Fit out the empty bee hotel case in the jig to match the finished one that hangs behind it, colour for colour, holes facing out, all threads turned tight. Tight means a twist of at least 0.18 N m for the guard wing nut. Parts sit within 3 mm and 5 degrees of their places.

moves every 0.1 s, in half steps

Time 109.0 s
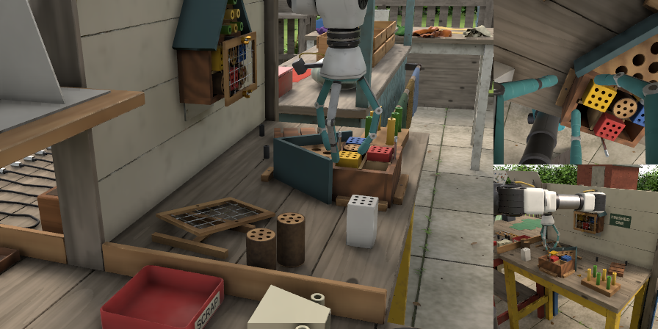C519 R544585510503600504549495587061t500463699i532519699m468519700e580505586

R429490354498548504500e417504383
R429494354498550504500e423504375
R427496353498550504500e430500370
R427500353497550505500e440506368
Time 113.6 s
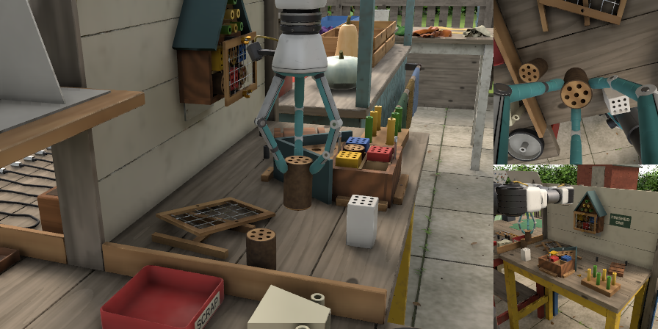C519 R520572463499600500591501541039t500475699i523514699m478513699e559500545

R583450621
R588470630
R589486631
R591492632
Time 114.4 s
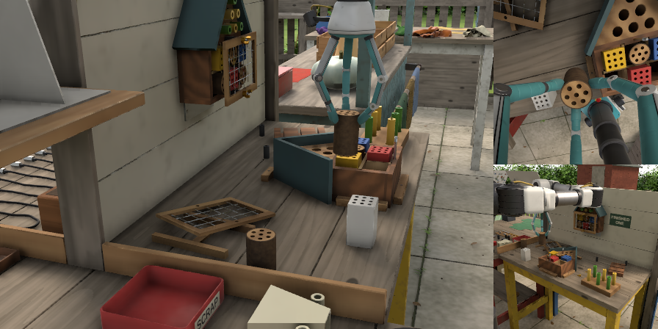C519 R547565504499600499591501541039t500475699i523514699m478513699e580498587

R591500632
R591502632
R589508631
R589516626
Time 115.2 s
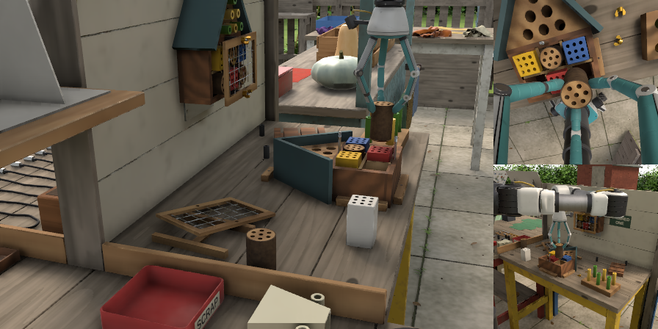C519 R572572542499600499591501541039t500475698i523514699m478513699e622500615

R512534512
R504518502503500499500
hold
hold
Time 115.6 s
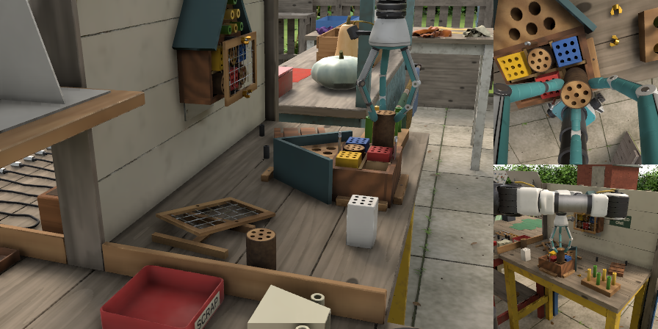C519 R573576543500600500591500541039t500475698i523514699m478513699e624501615

hold
hold
R502500496
R502502496501500498500
R502508496
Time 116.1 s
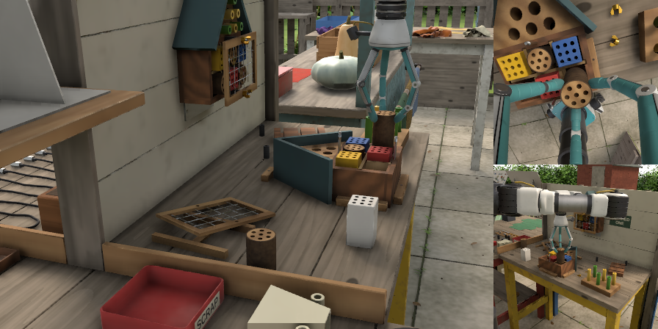C519 R573577543500600500591500541039t500475698i523514699m478513699e624501615

R502510496i480487493
R504512497
R504512497
R504512497
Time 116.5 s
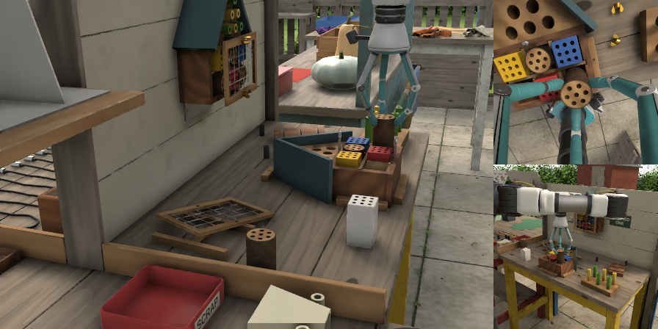C519 R573579543501600501591499541039t500475699i523513699m478513699e623501615

R503514499
R503514499
R503514499
R502512496
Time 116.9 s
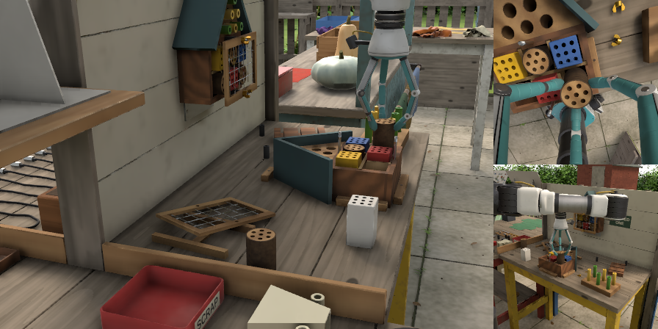C519 R573582543501600501591499541039t500475699i523513699m478513699e623502615

R502512496
R502512496
R501512498
R503512499
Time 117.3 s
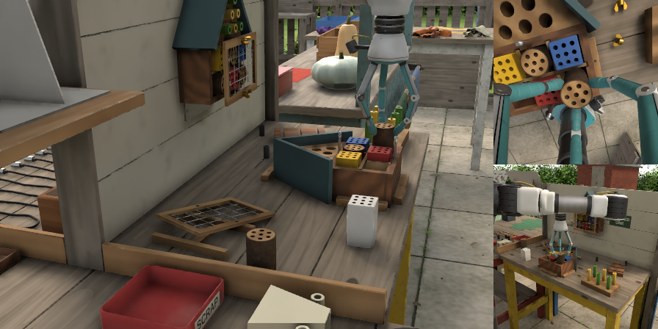C519 R573584543501600501591499541039t500475699i523513699m478513699e623502615

R504514497
R504514497
R502514496
R501512498
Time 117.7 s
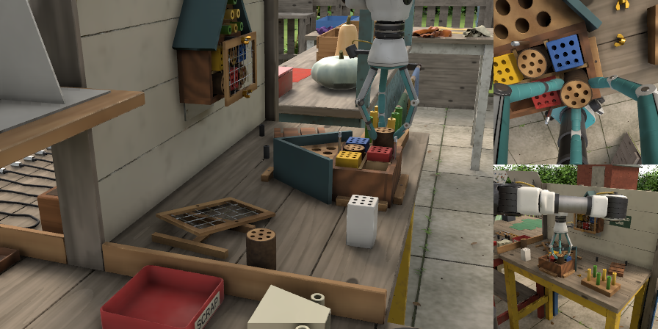C519 R573586543501600501591499541039t500475699i523513699m478513699e623503615

R501512498
R504512497t500515497i479487493
R504514497
R504514497
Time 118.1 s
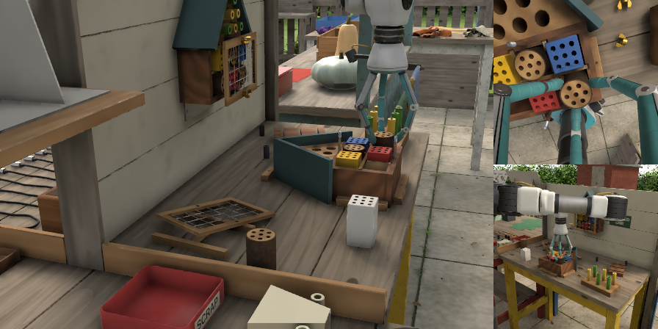C519 R573589543501600501591499541040t500474699i523513699m478513699e623503614

R502514496
R501512498
R501512498
R503512499i478489492m520487493
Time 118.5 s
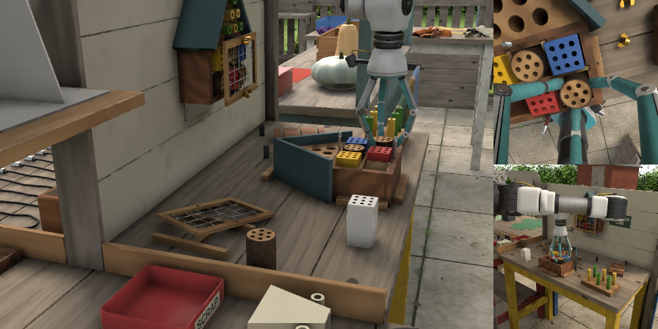C519 R573591543501600501591499541040t500474699i523513699m478513699e622504614

R504514497
R504514497
R502512496
R501496498t500516496i480488493
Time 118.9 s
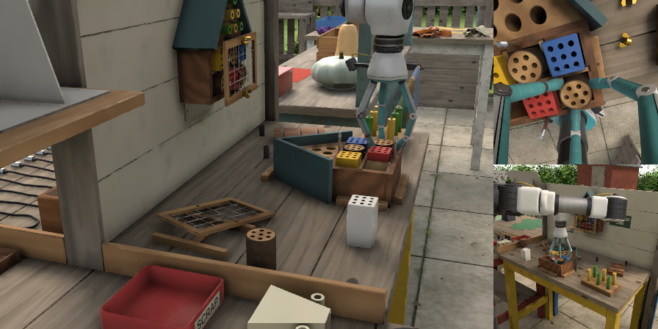C519 R573593543501600501591499541039t500474699i523514699m478513699e622504614

R501496498
hold
hold
hold
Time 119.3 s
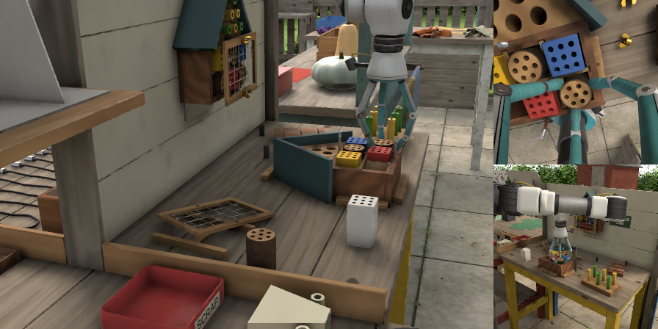C519 R573593543501600501591499541040t500474699i523513699m478513699e622504614

hold
Rt500513496i483489494m518489494
Rt500506499i493495498m507495498
Rt500499500i500501500m499500500
Rt500499500i501501500m499501500
Rt500498500i501501500m499501500
Rt500498500i502501500m499501500
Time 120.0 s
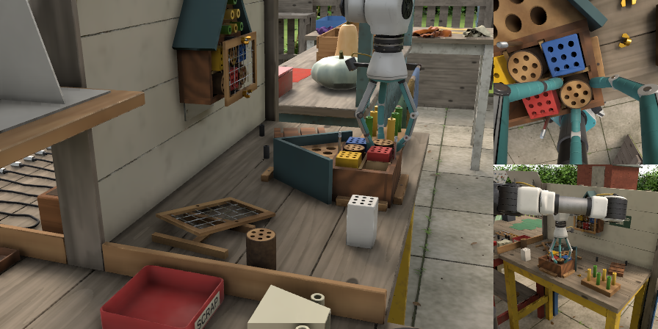C519 R573593543501600501591499541045t500472699i525515699m476514699e622504614

Rt500498500i502501500m498501500
hold
Rt500499500
R502478496t500499500m499500500
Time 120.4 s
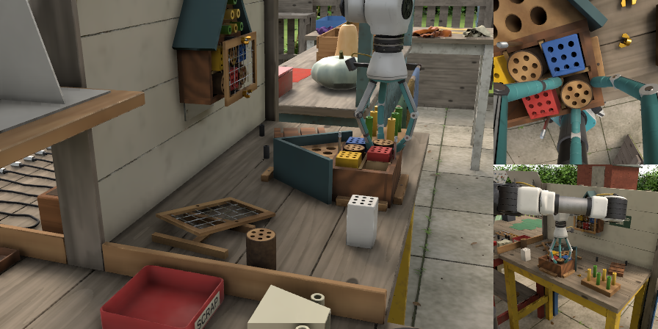C519 R573593543501600501591499541048t500470699i527516699m474515699e622504614

R500452496t500499500
R490422479
R476406459500504500500m499501500
R451416423500506500500
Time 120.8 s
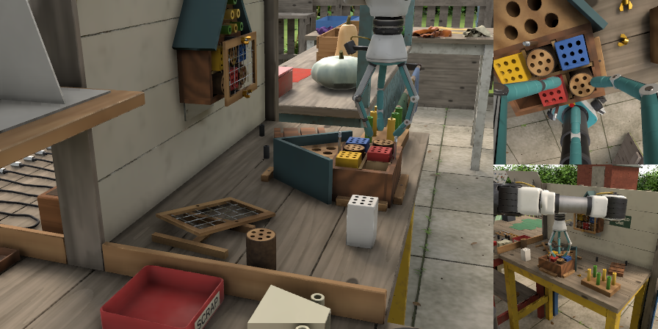C519 R571582540501600500592499540050t500469699i527516699m473516699e620503614

R429442391501510498500
R413468368501510498500e347508416
R408486357500512500500e345508397
R404494355501512503500
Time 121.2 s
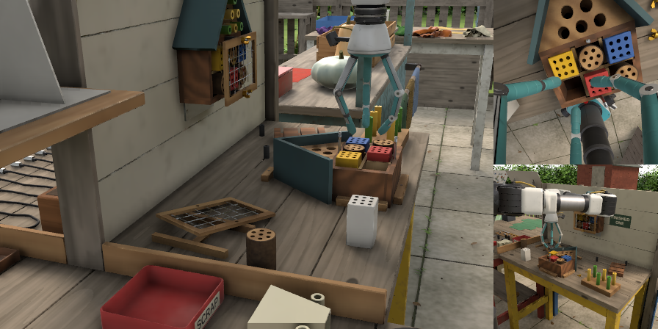C519 R557577521502600500594498535050t500469699i527516699m473516699e598504602

R407498354501512503500
R406498356501512503500
R407498354499512502500
R407498354499512502500
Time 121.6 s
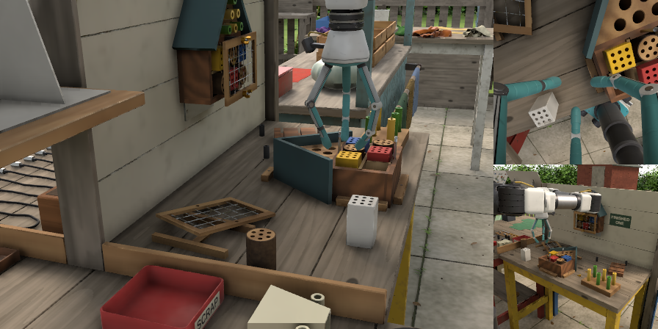C519 R542577498501600501596498528050t500469699i527516699m473516699e577506582

R407498354499512502500
R406498356499512502500
R404498355498512504500
R404498355498512504500
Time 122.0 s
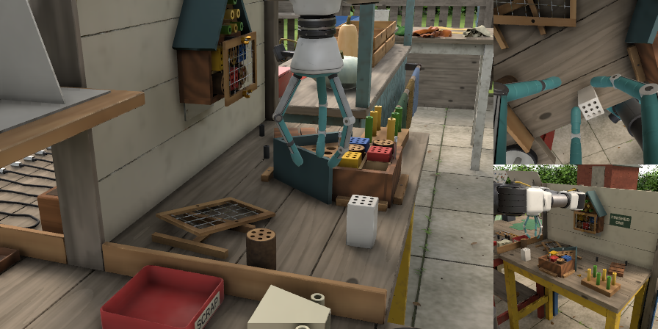C519 R528577479502600501597498523050t500469699i527516699m473516699e564507559

R406498356498512504500
R406500356499512502500
R408504357501512503500
R417522370500512504500
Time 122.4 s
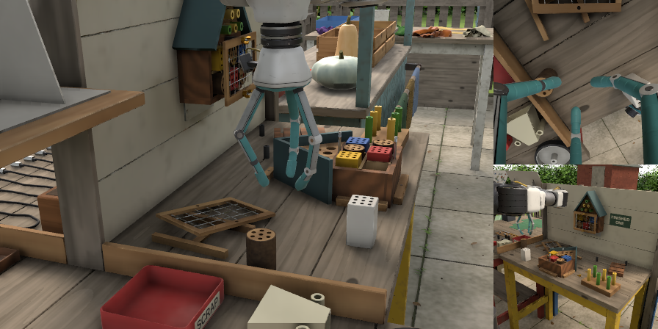C519 R513577457502600501599498516050t500469699i527516699m473516699e557506533

R429542390500510504500
R451556427
R473560460
R489544486
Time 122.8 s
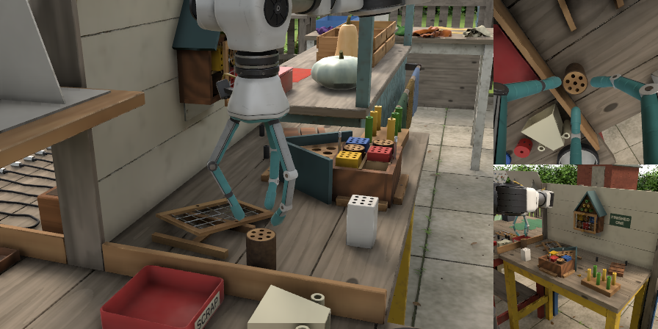C519 R503585442501600501599499512050t500469699i527516699m473516699e557509513

R499526497
hold
hold
hold
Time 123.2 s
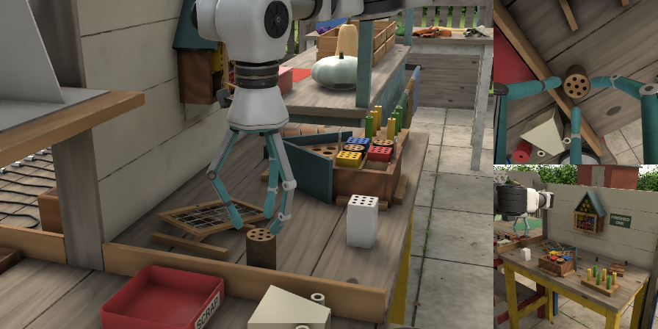C519 R503588442500600500599500512050t500469699i527516699m473516699e558510512

R504514500t500497500i502501500m498501500
R504530502499498502500t500494500i506503500m495503500
R504542502
R502542501t500497500
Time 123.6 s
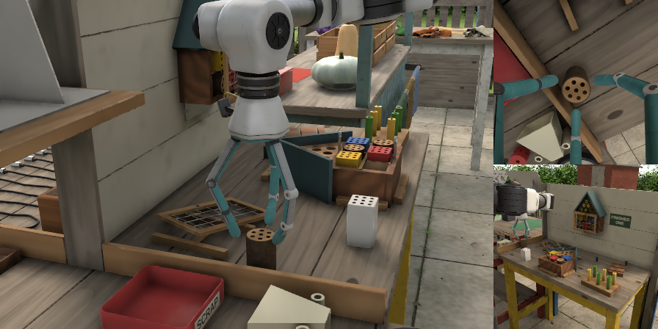C519 R503593442500600500599500513061t500463699i532518699m468518699e558512513

R503528499
R503514499500500500500
hold
hold
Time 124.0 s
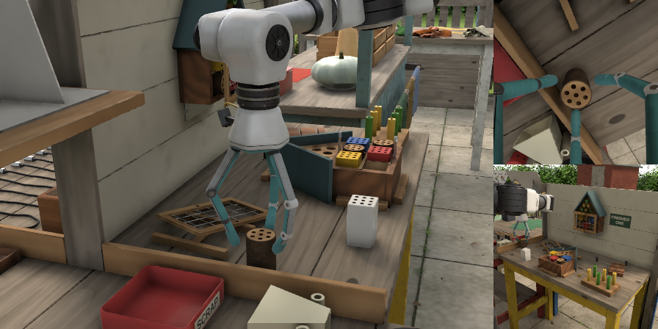C519 R503596442500600500599500513062t500463699i532519699m468519699e558514513

hold
R504498497t500502500i498499500m502499500
Rt500505500i497498500m504498500
Rm504498500
Rt500505500i497498500m504498500
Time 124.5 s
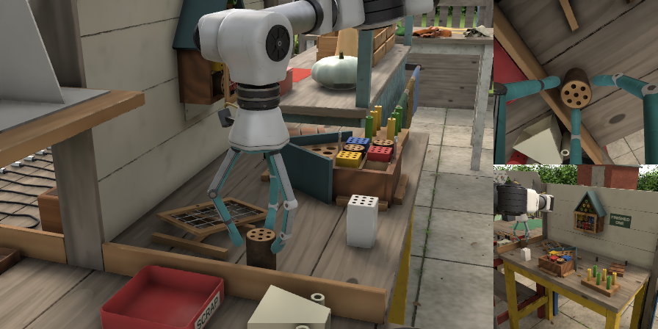C519 R503596442500600500599500513054t500468699i530517699m471517699e558514513

Rt500505500i497498500m504497500
Rt500505500i497498500m504497500
Rt500504500i497498500m504497500
Rt500504500i497498500m504498500
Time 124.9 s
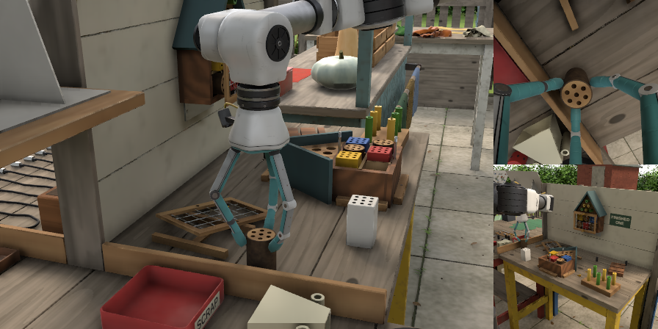C519 R503596442500600500599500513044t500473699i526515699m476514700e558514513

Rt500499500i497498501m501500500
Rt500499500i496498501
Rt500506498i494497498m507495498
Rt500514496i486492495m516491495
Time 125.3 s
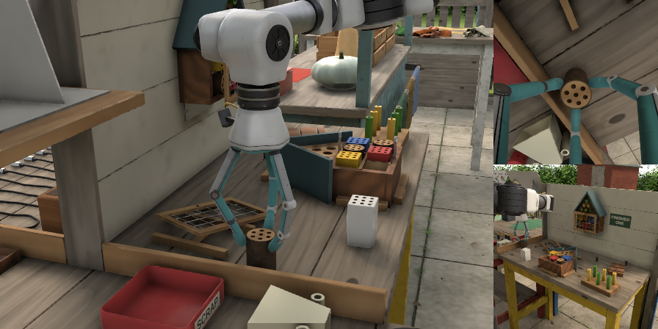C519 R503596442500600500599500513041t500474699i524514699m476514699e558514513

R503494499t500518495i480489493m523487492
R503474499
R503446499
R504410500t500515496
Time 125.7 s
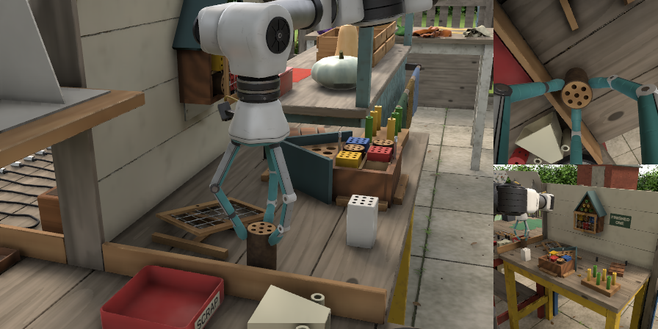C519 R503592442500600500599500513040t500476698i523513699m477514699e558513513

R508382506500498500500
R528372529500490500500
R550382558500482500500
R574414590500472500500
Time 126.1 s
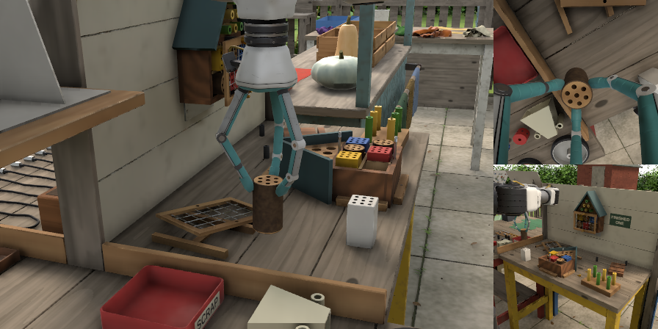C519 R507573447499600500598501518040t500475698i523513699m477514699e557504520

R590448611501466498500
R600474623501462498500
R606490628501462498500
R608496629501460498500
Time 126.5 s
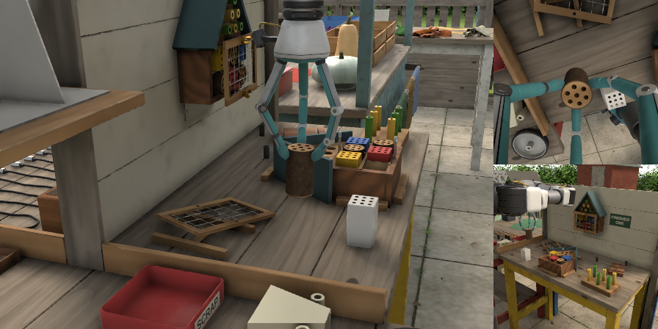C519 R522569466499600499593501537040t500476698i523513699m477514699e559502544

R608498629501460498500
R607498626501460498500
R607500626502460496500i480490493
R607500626502460496500e576496635
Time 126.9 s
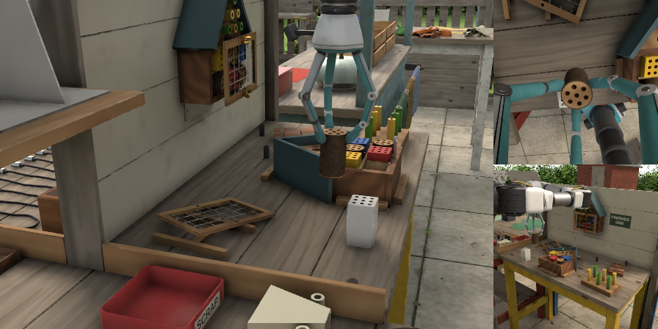C519 R538569486499600499583501556039t500476698i523514699m477514699e567503568

R606500628502460496500
R606500628501460498500
R606502625501460498500
R597512615501464498500
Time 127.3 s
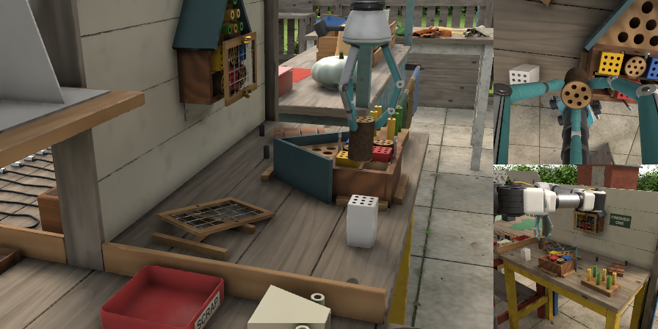C519 R552569504499600499571501571039t500476698i523514699m477514699e582503588

R583524599501468498500
R559536567
R535540537503488499500
R516532512i480490494m523487492
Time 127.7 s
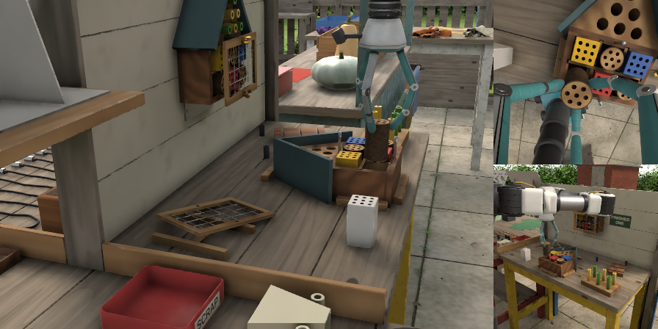C519 R563574518500600499560501580039t500476698i523514699m477514699e595504600

hold
hold
hold
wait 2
R501498498498500499500
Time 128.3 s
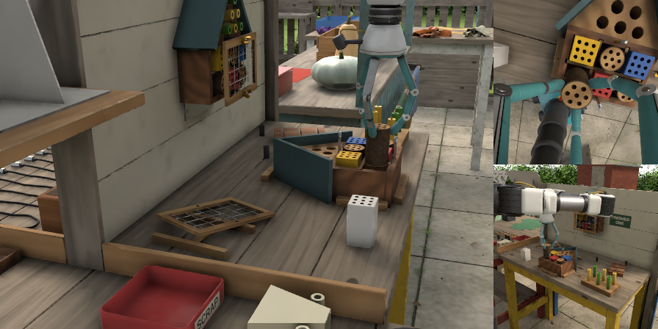C519 R564577518500600500559500580039t500476698i523514699m477514699e595505600

R499500497499502497500
R499504497
R499510497
R499512497498500499500
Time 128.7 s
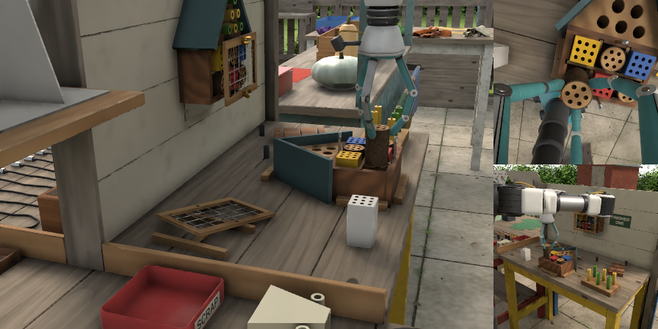C519 R563577518501600500560500580039t500476698i523514699m477514699e595505600

R501514498
R503512499m524488492
R504512497
R504512497
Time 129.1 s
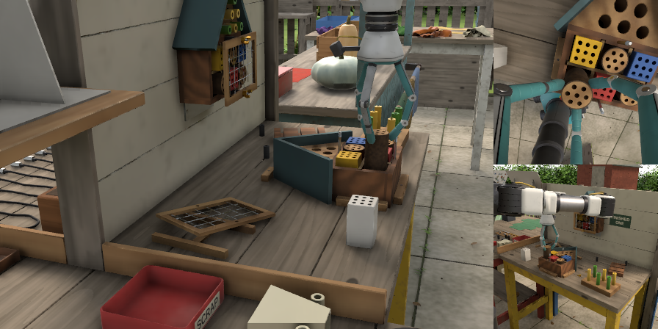C519 R563580518501600499560500580039t500476698i523514699m478515699e596506600

R504514497
R503514499
R501514498
R501514498
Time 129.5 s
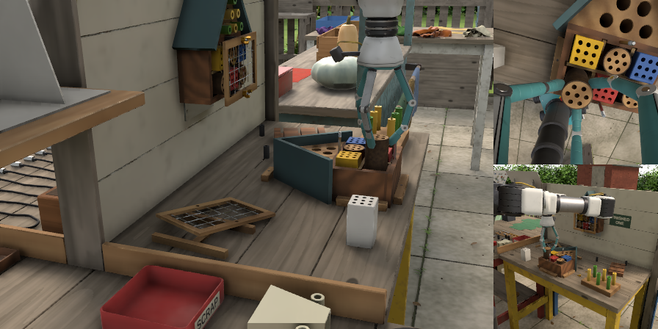C519 R563582518501600499560500580039t500476698i523514699m478515699e596507600

R502514496
R504512497
R504512497i479491494m523487492
R504512497
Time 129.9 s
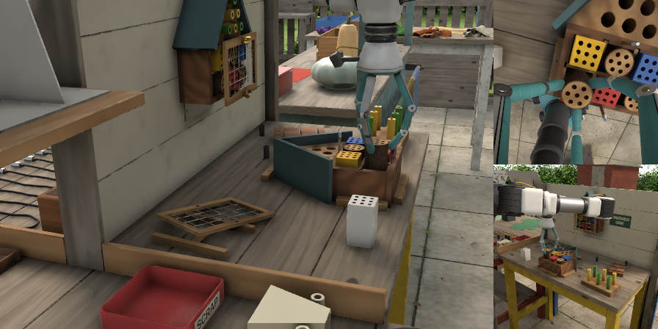C519 R563585518501600499560500580039t500476698i523514699m478515699e596508600

R503514499
R501514498
R501514498
R502512496
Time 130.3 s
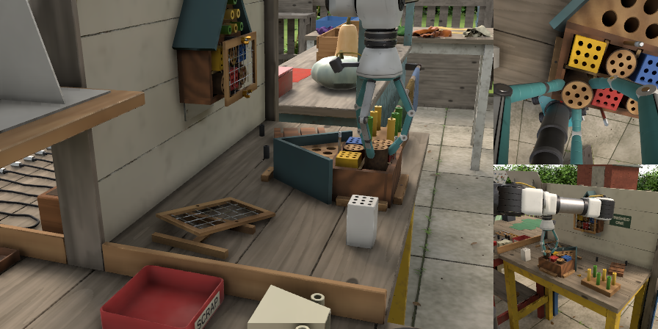C519 R563588518501600499560500580039t500476698i523514699m477515699e596509600

R502512496
R504512497
R503514499
R503514499
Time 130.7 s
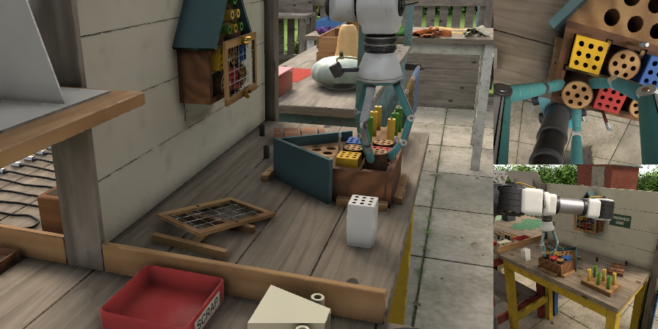C519 R563590518501600499560500580039t500476698i523514699m477515699e596510600

R503514499
R501514498e504498502
R502512496
R502512496
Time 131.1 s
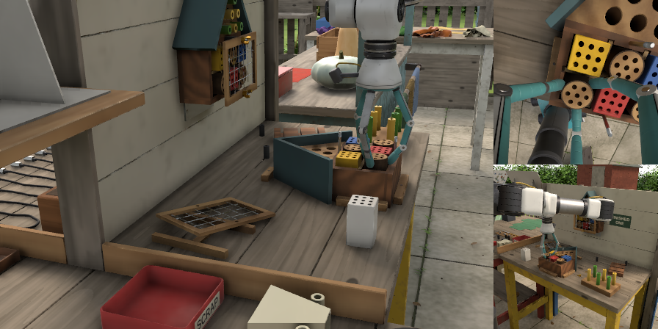C519 R563592518501600499560500580039t500476698i523514699m477515699e596510600

R504512497
R503510499
R503496499
hold
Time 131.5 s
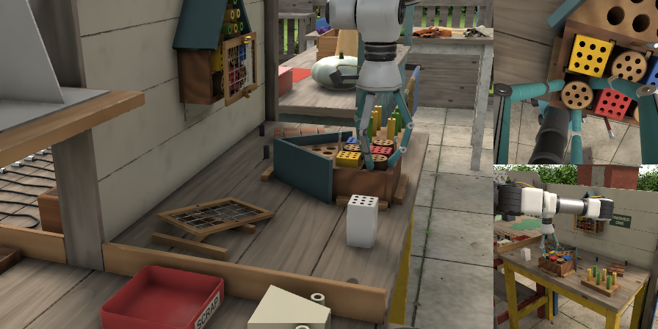C519 R563593518501600499560500580039t500476698i523514699m477515699e596510600

hold
hold
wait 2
Rt500510498i485494496m517491495
R503498499t500503499i496498499m505497499
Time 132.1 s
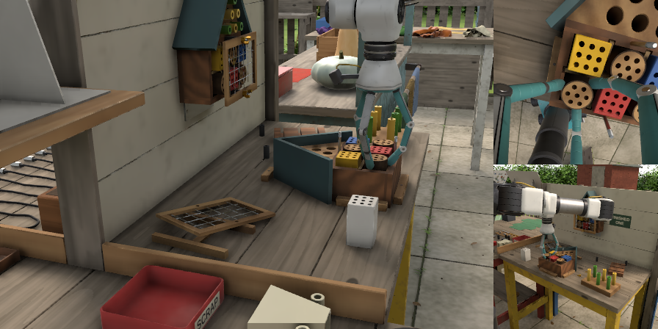C519 R563593518501600499560500580040t500476698i523514699m477515699e596510600

Rt500499500i501500500m499500500
Rt500499500i501501500m499501500
Rt500498500i501501500m499501500
Rt500498500i502501500m499501500
Rt500498500i502501500m498501500
